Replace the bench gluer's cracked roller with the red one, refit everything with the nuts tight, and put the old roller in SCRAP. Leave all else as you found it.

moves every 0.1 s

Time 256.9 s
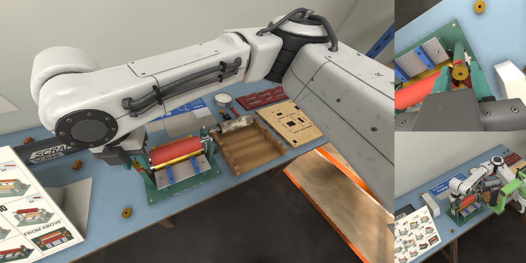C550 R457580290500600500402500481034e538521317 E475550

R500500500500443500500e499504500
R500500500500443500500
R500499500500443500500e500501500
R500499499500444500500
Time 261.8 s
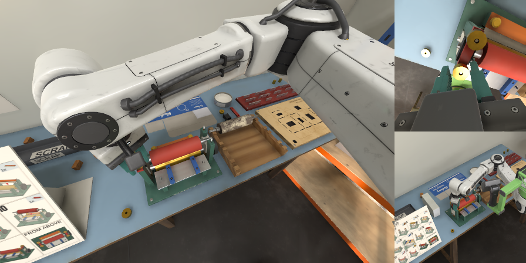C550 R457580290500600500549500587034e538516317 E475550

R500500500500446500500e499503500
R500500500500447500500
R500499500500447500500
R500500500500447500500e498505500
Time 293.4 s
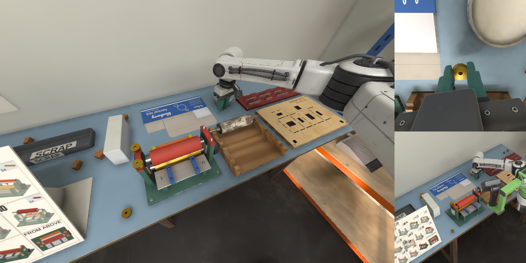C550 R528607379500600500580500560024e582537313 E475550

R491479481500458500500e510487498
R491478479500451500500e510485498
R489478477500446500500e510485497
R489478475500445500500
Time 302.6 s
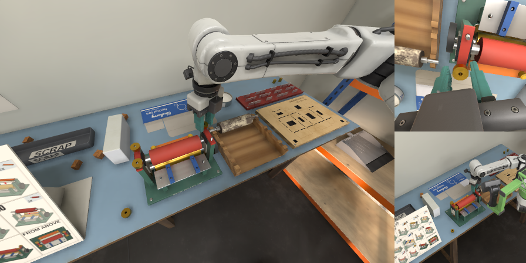C550 R502579324500600500435500424034e587521311 E475550

R500500500500447500466
R500499500500465500500
R500500500500489500500
R500500500500520500500
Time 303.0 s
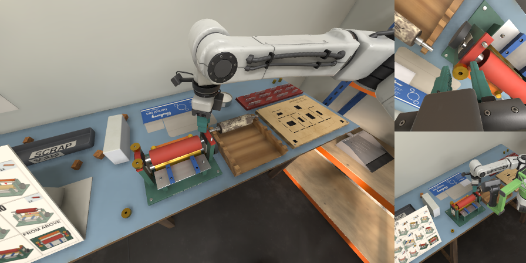C550 R502579324500600500466500406031e587523311 E475550

R500500499500544500500e500496500
R500500499500555500500
R500500499500557500500e502493499
R500500499500557500500
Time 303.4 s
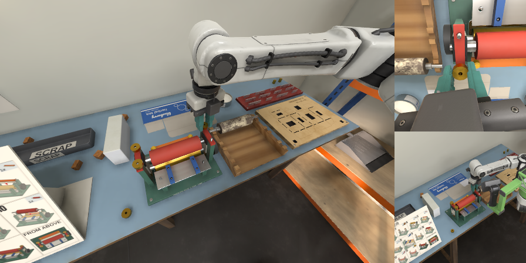C550 R502579324500600500409500458026e587521311 E475550

R500500499500557500500
R500500499500557500500e500496500
R500500499500556500500
R500500499500556500500e499495500
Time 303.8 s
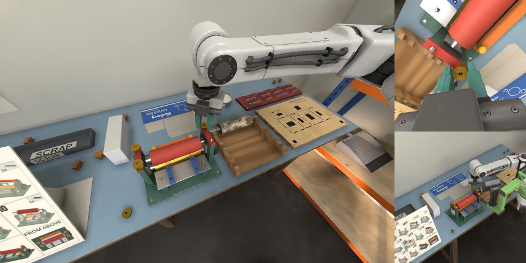C550 R502580324500600500408500539026e587520311 E475550

R500500499500557500500
R500500499500557500500e501493499
R500500499500557500500
R500500499500557500500
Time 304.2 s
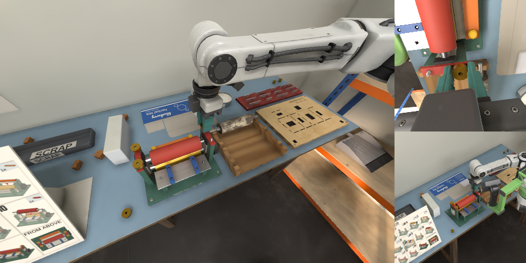C550 R502580324500600500467500594026e587517311 E475550

R500500499500557500500e498495500
R500500499500557500500
R500500499500557500500e500492499
R500500500500557500500
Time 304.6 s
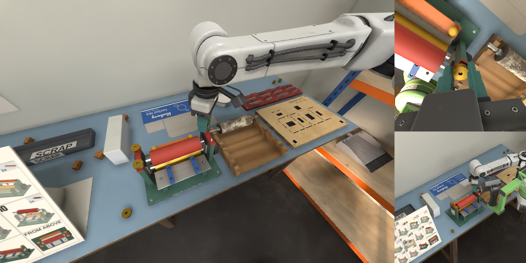C550 R502580324500600500548500588026e587515311 E475550

R500500500500557500500
R500500500500556500500e500493499
R500500500500556500500
R500500500500557500500
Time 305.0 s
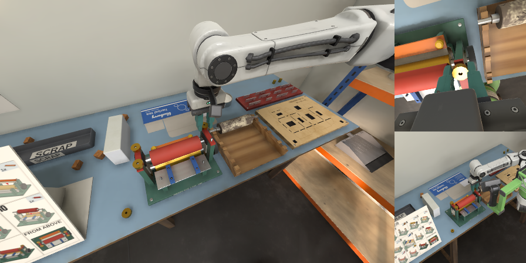C550 R502580324500600500597500524026e587513310 E475550

R500500500500557500500e499492499
R500500500500557500500
R500500500500557500510
R500500500500557500508e498492499
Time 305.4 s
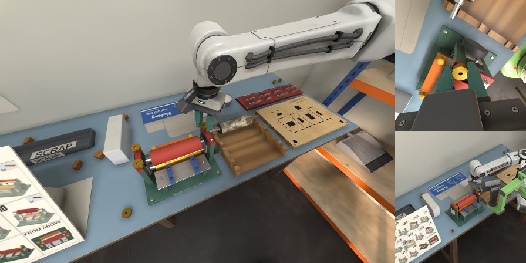C550 R502580324500600500583500444026e587510310 E475550

R500500500500553500500
R500500500500534500500
R500499500500513500500
hold
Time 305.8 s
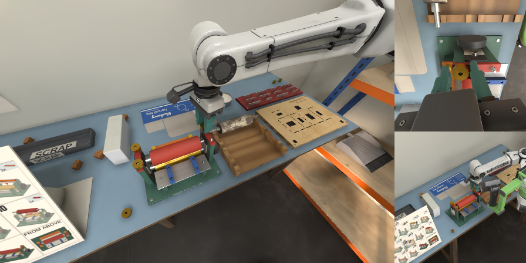C550 R502580324500600500553500415034e586508310 E475550

hold
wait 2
R500500499500477500500
R500500499500454500500e500505501
R500500500500444500500
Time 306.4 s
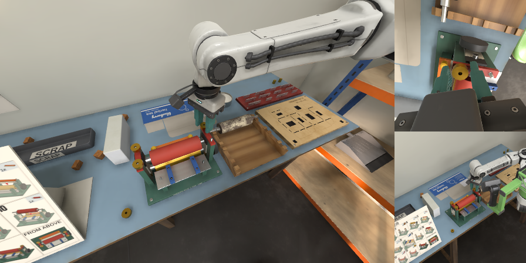C550 R502580324500600500578500437034e586509310 E475550

R500500500500443500500e501506501
R500500500500443500500
R500499500500444500500
R500500500500444500500e499506501
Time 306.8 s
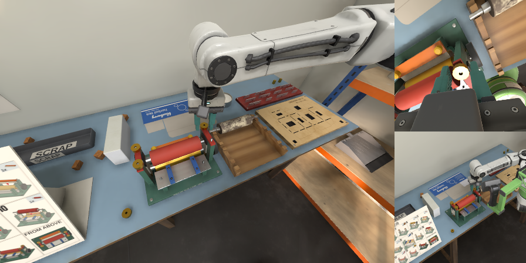C550 R502580324500600500599500515034e587513310 E475550

R500500500500443500500
R500499500500443500500e499505501
R500499500500444500500
R500500500500444500500e499505501
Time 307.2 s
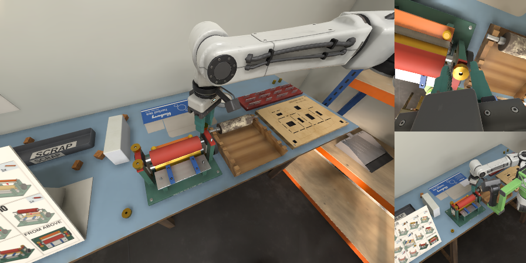C550 R502580324500600500555500583034e587515311 E475550

R501501499500443500500
R501500499500443500500e501504500
R500499500500443500500
R500499500501444500500e500503500
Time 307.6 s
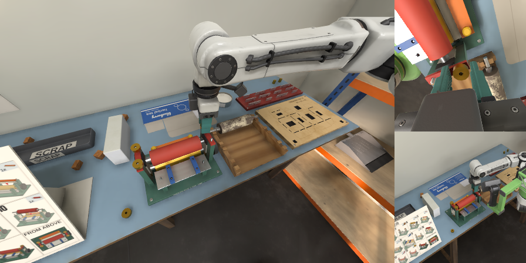C550 R502580324500600499475501597034e587517311 E475550

R500500500500444500500
R500500500500443500500e499505501
R500500500500443500500
R500500499500444500500e501502500
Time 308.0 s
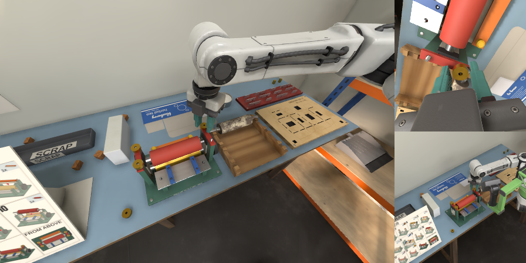C550 R502581324500600500412500547034e587520311 E475550

R500500500500444500500
R500499500500443500500
R500499500500443500500e501503500
R500500500500443500500
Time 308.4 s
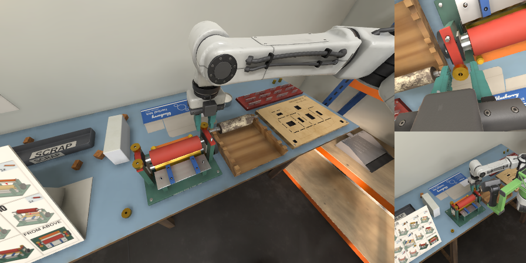C550 R502580324500600500406500466034e587521311 E475550

R500500500500444500500
R500500500500444500500e501503500
R500499500500447500466
R500499500500465500500
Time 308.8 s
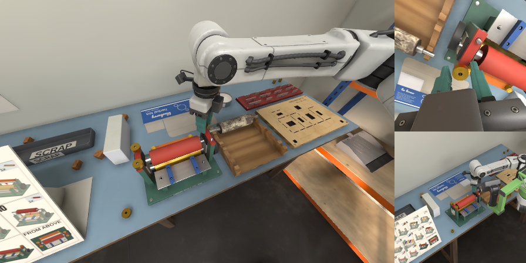C550 R502580324500600500459500409034e587522311 E475550

R500500500500489500500
R500500500500520500500
R500500499500544500500e500497500
R500500499500555500500
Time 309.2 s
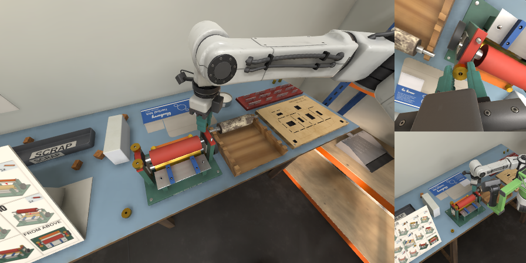C550 R502580324500600500442500418024e587523311 E475550

R500500499500556500500e502493499
R500500499500557500500
R500500499500557500500
R500500499500557500500e500496500
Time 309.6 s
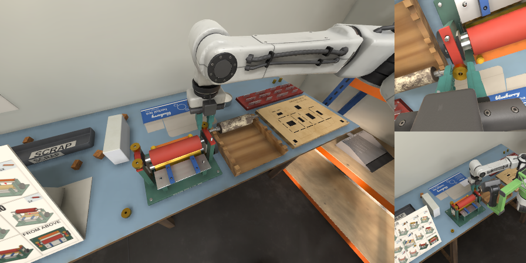C550 R502579324500600500401500488024e587520311 E475550

R500500499500557500500
R500500499500557500500e499495500
R500500499500557500500
R500500499500556500500e501493499
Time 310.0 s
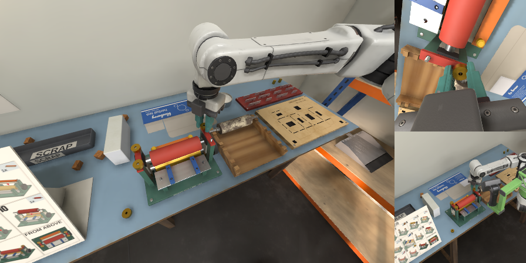C550 R502581324500600500425500566024e587520311 E475550

R500500499500556500500
R500500499500557500500
R500500499500557500500e498496500
R500500499500557500500
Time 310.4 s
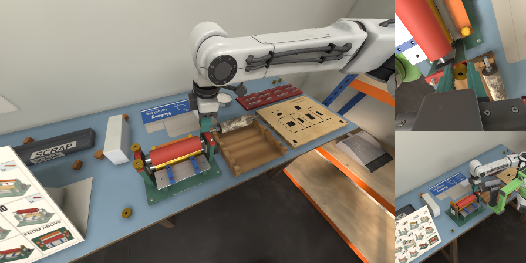C550 R502580324500600500498500600024e587517311 E475550

R500500499500557500500e500493499
R500500499500557500500
R500500500500557500500
R500500500500557500500e497494500
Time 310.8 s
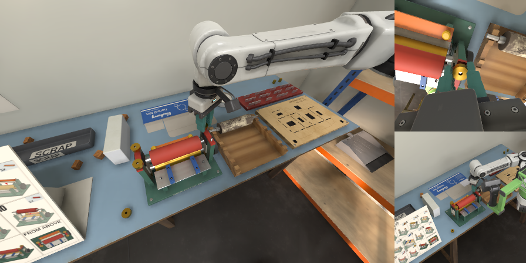C550 R502580324500600500573500569024e587515310 E475550

R500500500500557500500
R500500500500557500500e499491499
R500500500500557500500
R500500500500557500500
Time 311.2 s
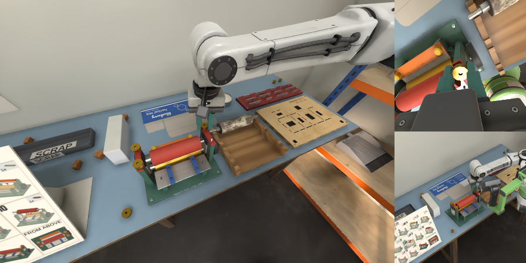C550 R502580324500600500600500492024e587512310 E475550

R500500500500556500510e499492499
R500500500500556500500
R500500500500553500500
R500500500500534500500
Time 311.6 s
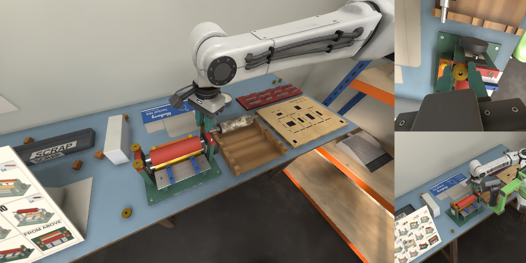C550 R502580324500600500563500422031e586509310 E475550

R500500499500513500500
hold
hold
R500499500
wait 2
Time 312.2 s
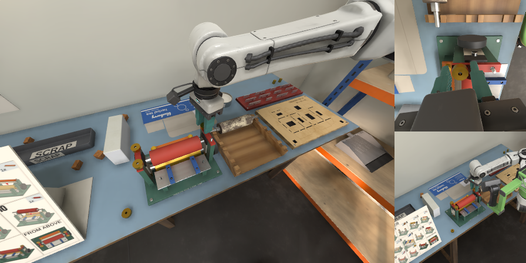C550 R502580324500600500554500416034e586509310 E475550

hold
R500500500500477500500e500500500
R500500500500454500500
R500500500500444500500e501506501
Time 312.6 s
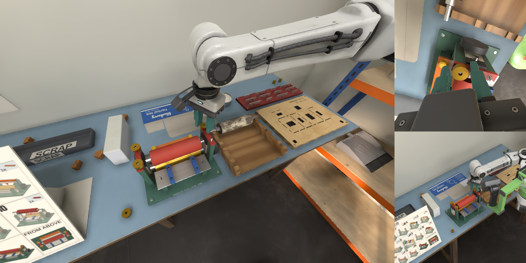C550 R502580324500600500584500446034e587510310 E475550

R500500500500444500500
R500499500500443500500
R500500500500443500500e499506501
R500500500500443500500
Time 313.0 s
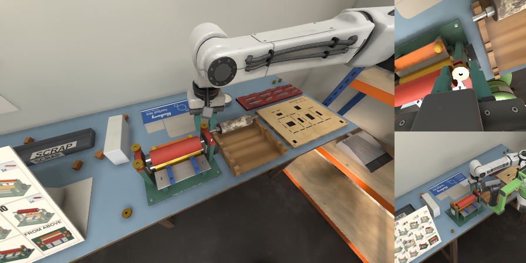C550 R502581324500600500597500526034e587513310 E475550

R500500500500444500500
R500499500500444500500e499506501
R500499500500443500500
R500500499500443500500e501502500
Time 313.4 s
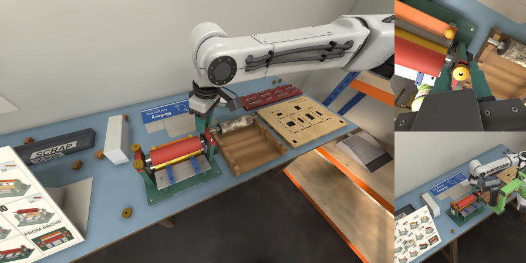C550 R502580324499600500546501589034e587516311 E475550

R501500499500444500500
R501500500500444499500
R500500500500443500500e498505501
R499500500500443500500
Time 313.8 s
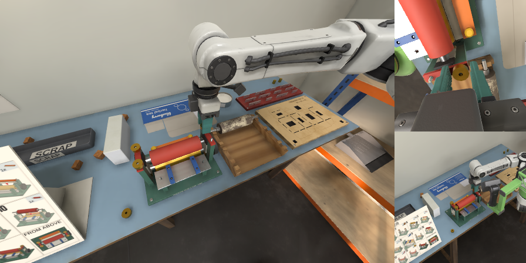C550 R502580324500600499465500594034e587518311 E475550

R500499500501443500500
R500500500500443500500e501503500
R500500500500444500500
R500499500500444500500
